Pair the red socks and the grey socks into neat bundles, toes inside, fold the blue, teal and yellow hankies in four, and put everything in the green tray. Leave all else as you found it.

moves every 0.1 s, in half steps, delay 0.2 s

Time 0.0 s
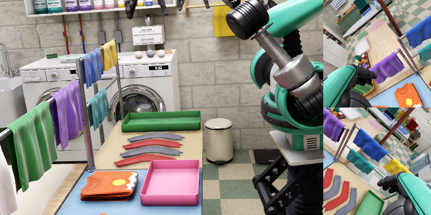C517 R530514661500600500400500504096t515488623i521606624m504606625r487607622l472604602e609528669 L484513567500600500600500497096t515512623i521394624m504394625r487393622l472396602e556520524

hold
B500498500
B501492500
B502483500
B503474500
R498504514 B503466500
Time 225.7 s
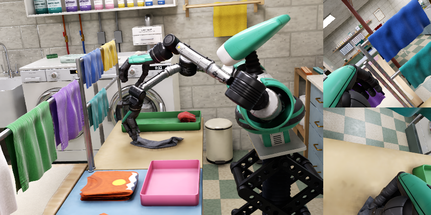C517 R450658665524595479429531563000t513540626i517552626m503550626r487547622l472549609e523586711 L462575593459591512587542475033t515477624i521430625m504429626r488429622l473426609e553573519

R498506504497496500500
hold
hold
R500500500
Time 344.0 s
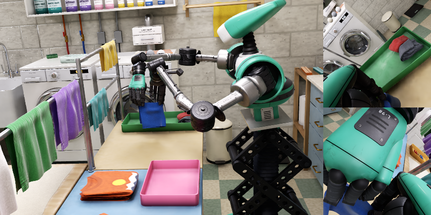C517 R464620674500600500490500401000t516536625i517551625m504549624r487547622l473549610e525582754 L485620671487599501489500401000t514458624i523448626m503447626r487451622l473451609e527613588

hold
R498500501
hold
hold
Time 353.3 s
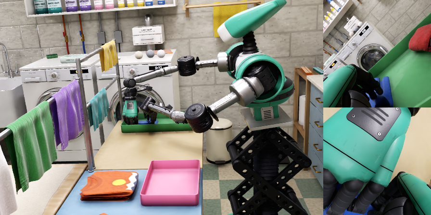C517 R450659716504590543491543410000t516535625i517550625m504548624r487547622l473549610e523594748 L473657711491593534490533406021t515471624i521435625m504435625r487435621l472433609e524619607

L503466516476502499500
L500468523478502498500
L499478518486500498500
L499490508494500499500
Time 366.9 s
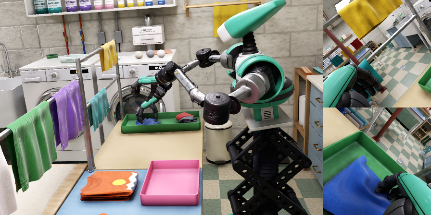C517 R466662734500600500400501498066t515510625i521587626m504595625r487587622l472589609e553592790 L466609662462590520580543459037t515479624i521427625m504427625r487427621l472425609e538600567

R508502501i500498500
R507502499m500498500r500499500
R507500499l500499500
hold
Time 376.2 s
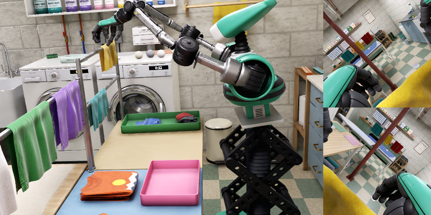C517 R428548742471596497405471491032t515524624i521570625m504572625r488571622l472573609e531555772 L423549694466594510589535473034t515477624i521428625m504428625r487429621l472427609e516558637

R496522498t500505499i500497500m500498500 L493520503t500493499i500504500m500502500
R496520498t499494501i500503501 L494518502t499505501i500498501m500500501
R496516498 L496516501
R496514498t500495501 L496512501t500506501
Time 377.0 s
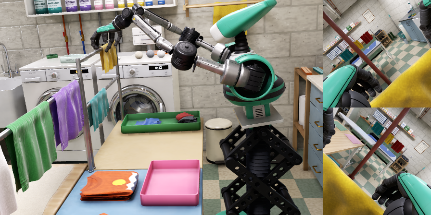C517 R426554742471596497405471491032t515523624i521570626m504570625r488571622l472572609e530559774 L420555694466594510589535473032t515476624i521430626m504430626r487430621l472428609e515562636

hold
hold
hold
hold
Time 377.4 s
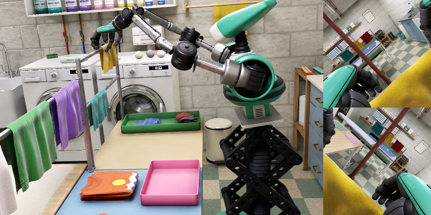C517 R426554742471596497405471491032t515523624i521570626m504570625r488571622l472572609e530559774 L421555695466593510589535473032t515476624i521430626m504430626r487430621l472428609e515562637

hold
hold
hold
hold
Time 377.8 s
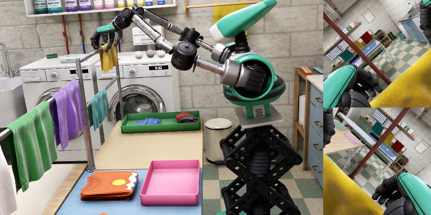C517 R426554742471596497405471491032t515523624i521570626m504570625r488571622l472572609e530559774 L421555695466593510589535473032t515476624i521430626m504430626r487430621l472428609e515562637

hold
hold
hold
Rt500502500i500497500m500498500r500496500l500497500 Lt500498501i500504500m500504500r500502500l500503500
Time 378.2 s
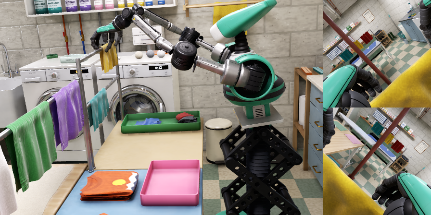C517 R426554742471596497405471491032t515523624i521570626m504570625r488571622l472572609e530559774 L421555695466593510589535473032t515476624i521430626m504430626r487430621l472428609e515562637

Rt500504500i500494500m500496500r500494500l500495500 Lt500496501i500506500m500506500r500504500l500505500
Rt500504500m500496500r500494500l500495500 Lt500495500i500506500m500506500r500504500l500505500
R500500500t500504500i500494500m500496500r500494500l500495500 Lt500493500i500506500m500506500r500504500l500505500
Rt500504500i500494500m500496500r500494500l500495500 Lt500494500i500506500m500506500r500504500l500505500
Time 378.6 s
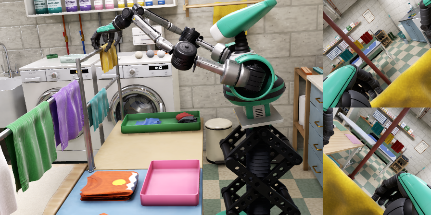C517 R426554742471596497405471491024t515526624i521565626m504566625r488565622l472568609e530559774 L421555695466593510589535473023t515473625i521435626m504435626r487433621l472432609e515562637

Rt500504500i500494500m500496500r500494500l500495500 Lt500494500i500507500m500506500r500504500l500505500
Rt500504500i500494499m500496500r500494499l500495500 Lt500492499i500507499m500506499r500505500l500505500
Rt500505500i500493499m500496500r500494499l500495500 Lt500496499i500508499m500506500r500505500l500505500
Rt500506499i500493499m500496500r500494500l500495500 Li499505499m500506500r500505500l501505500
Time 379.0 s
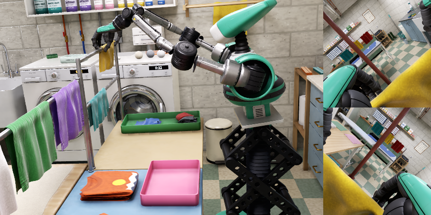C517 R426554742471596497405471491017t515529625i521560626m504561625r488558622l472561609e530559774 L421554695466593510589536473014t515470626i522440627m504443626r487438621l472439609e515562636

Rt500503499i500498499m500496500r500495500l501495500 Lm500506499r500505500l501505500
Rm500496500r500494500l501495500 Lm500508499r500505500l500505500
Rm500496500r500493499l500495500 Lt500493498i500506498m500504498r500506500l500506500
Rm500495500l500495500 Lt500488497i500508497m501505497r500508500l500506500
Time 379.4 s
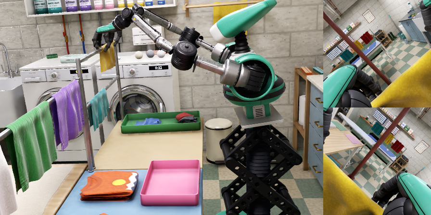C517 R426554742471596497405471491015t515527625i521559626m504557625r487553623l473555609e530559774 L421555695466593510589536473013t515472626i521441627m503445627r487445621l472445609e515562637

Ri500499500m500495500r501498499l500496500 Lt501484496i500510497m501506497
Rm500494500 Lt501482495i499511497m501506497
Rt500507499i500498500m500498499l500502500
Rt500512498i500495499m500496498r501497498l500502500 Lr502505498
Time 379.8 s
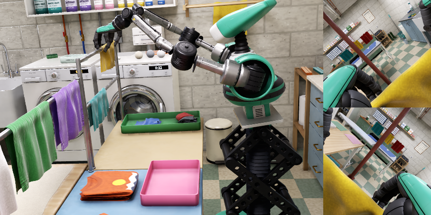C517 R426554742471596497405471490015t516526625i521559626m504555627r487552623l472550609e530559774 L420555695466593510589536472012t516471625i522442627m504446627r486449623l472451609e515562637

Rt500516496i499493497m500494496r501496498l500501500
Rt500517496i499492497
Rl500499500
hold
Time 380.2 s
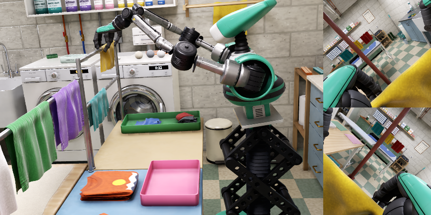C517 R426554742471596497405471490013t516528625i521558625m503555626r487552623l472551609e530559774 L420555694466593510589535472012t516471625i521442627m504446627r487448623l472451609e515562636

hold
Rr500496498
hold
hold
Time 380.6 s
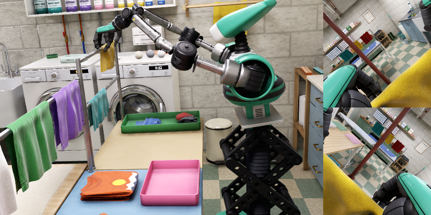C517 R426554742471596497405471490013t516528625i521558626m503555626r487552623l472551609e530559774 L420555695466593510589535472012t516471625i521442627m504446627r487448623l472451609e515562636

R503498500 L503498500
R503496500 L503496500
R503492500 L504494499
R504490499 L506490501
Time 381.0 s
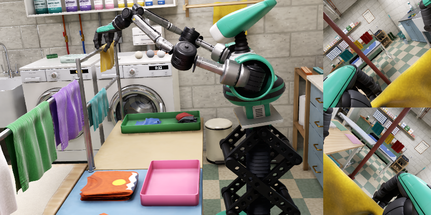C517 R426554742471596497405471490013t516528625i521558625m503555626r487552622l472551609e530559774 L420555694466594510589535472012t516471625i521442627m504446627r487448623l472451609e515562637

R506490501 L507488499
R507488499t500517495m501493498 L507486499
R508486501i500493498 L509486498
R510484500t500518495 L510484500
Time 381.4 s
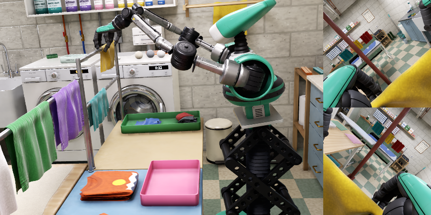C517 R426554742472596497405471490014t516527625i521557625m503554627r487551622l472551609e530558774 L420554695467594510590535472013t516472625i521443627m504446627r487449623l472451609e515562637

R510484500 L512482498
R509486498i499492498l500499500 L512482498t500481495
R509486498 L512482498m500506497
R509488498m501493497 L512484498
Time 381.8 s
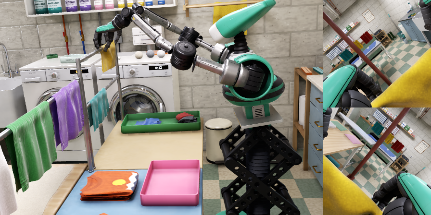C517 R426553742471596497405471491014t517526626i521557626m503554627r487551622l472550609e531558774 L420554695466594510589535472014t516473626i521443627m504446627r487449623l472451609e515561637

R507492499t499520495i500492497 L510488497t500479495
R504498499t499515496i500494498m501494497 L506498498t500481495
R498506501t499506499i500497499m500496498l500499500 L497506500t499493498i500505499
R496506501t500505499m500495498 L494508499t500494498i500505498m500503499
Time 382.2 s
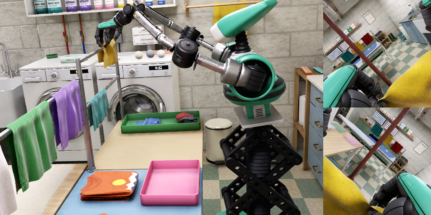C517 R428550742470595497405470491000t516538623i521553625m504552626r487549621l472550609e531557773 L423550694465593511589536472000t516461624i521448625m504449625r488453621l472451609e516560637

R498504501t500506498i500496498 L496506498t500492498i500506498
Rt500508497i500495498m500495498 L499506498t500491497i499506497m500503499
R500502500t500509497i500494498 L499504498t500491497
R500500500 L499502498t500491497i499507497
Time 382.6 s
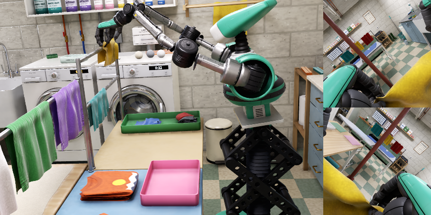C517 R428550742471596497405470491000t516538623i521553625m504551626r487549621l472549609e531557773 L423550694466593511589536473000t516461624i521447626m504451625r488453621l472451609e516560637

R500498500 L499500498
R501496502 L500498497
R503492500 L502496499
R503492500 L502494499
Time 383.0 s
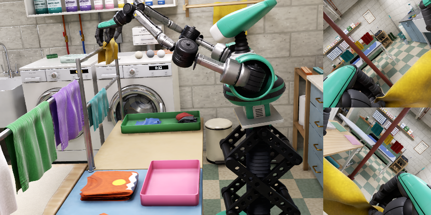C517 R428549742471596497405471491000t516538623i521553625m503550626r487549621l472549609e531557773 L423550694466593510589536473000t516460623i521447625m504451625r488453621l472451609e516559638

hold
hold
hold
hold
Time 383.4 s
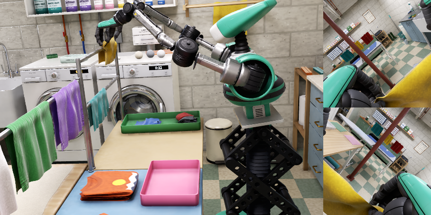C517 R428549742471596497405471491000t516538623i521553625m503550626r487549621l472549609e531556772 L423549694466594510589535473000t516460623i521447625m504451625r488453621l472451609e516559638

hold
R502498499
hold
hold
